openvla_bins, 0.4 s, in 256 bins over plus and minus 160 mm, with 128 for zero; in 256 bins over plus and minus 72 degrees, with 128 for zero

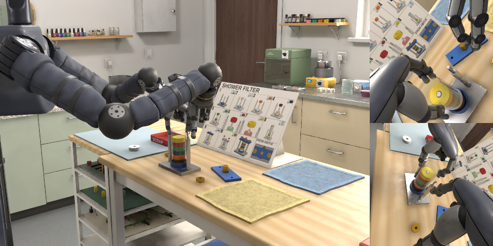R 23 24 1363, -13 97 22, -8 -23 97, 96, tips 16 -12 123, 23 102 125, 6 106 125, -10 40 66, -22 39 60. L -21 27 1521, 1 97 23, -97 6 -21, 49, tips 15 -15 124, 24 -79 125, 6 -79 125, -10 -42 57, -22 -42 51. Base. Camera 1370, -2 -97 -23

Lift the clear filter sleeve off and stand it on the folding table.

128 128 128 128 128 128 255 128 128 128 128 128 128 128 128 128 128 128 128 128 128 128 127 78 116 128 128 128 90 128 128 128 128 128 128 128 128 128 128 127 127 128 128 128 128 128 128
